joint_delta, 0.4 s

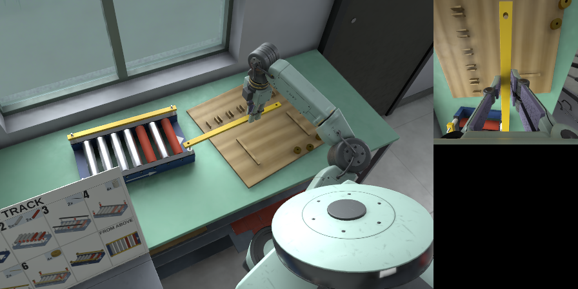R joints 88 112 -72 88 -68 107 108, 612 -324 140, 0 0 -100, -98 21 0, 17. Torso joints 605. Base. Camera 132 344 1083, 40 -42 -81, -67 -74 5

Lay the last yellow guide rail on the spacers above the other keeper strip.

R425526497554544470653491
